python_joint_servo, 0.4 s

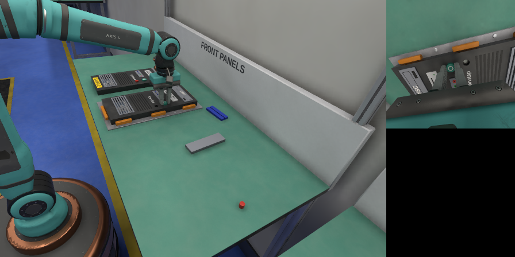R joints 4 -4 111 0 73 -86, 606 -36 45, 0 0 -100, -99 14 0, 19. Camera 183 -726 525, 52 60 -61, 80 -60 8
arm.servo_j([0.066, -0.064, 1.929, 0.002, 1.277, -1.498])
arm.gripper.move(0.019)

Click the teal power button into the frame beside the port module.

arm.servo_j([0.066, -0.055, 1.954, 0.002, 1.243, -1.498])
arm.gripper.move(0.000)
